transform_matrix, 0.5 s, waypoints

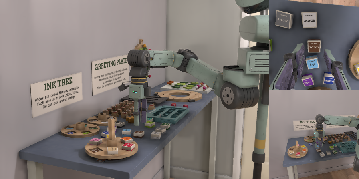R 613 34 72, 0 0 -100, 21 98 0, 42. Camera 445 1316 450, 14 -97 -19, -99 -14 0
matrix: -0.978 0.208 0.001 0.613 0.208 0.978 0.002 0.034 -0.001 0.002 -1.000 0.072; gripper: 0.042

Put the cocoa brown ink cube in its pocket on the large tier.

matrix: -0.978 0.208 0.000 0.616 0.208 0.978 0.001 0.033 0.001 0.001 -1.000 0.029
